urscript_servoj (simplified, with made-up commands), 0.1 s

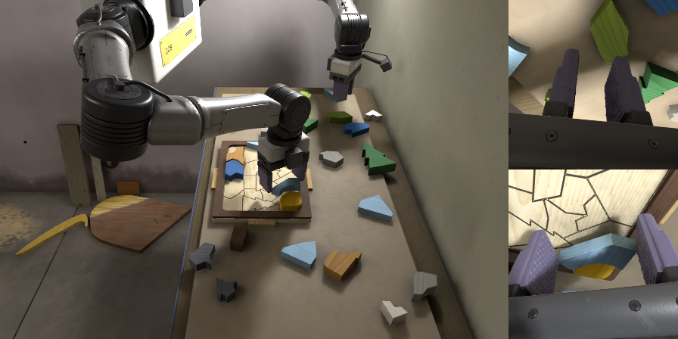R joints 94 59 -108 116 -94 76 101, 454 -294 66, 0 0 -100, 69 72 0, 71. L joints 90 27 -96 98 89 -84 57, 523 85 94, 0 0 -100, -23 -97 0, 27. Torso joints 413. Base. Camera 622 -1013 653, -24 75 -61, 95 30 0
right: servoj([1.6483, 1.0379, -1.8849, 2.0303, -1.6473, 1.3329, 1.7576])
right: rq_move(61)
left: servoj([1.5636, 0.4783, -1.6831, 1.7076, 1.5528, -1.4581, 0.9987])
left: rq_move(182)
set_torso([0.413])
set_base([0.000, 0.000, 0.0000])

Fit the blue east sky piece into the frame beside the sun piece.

right: servoj([1.6286, 1.0332, -1.8905, 2.0253, -1.6661, 1.3161, 1.7613])
right: rq_move(78)
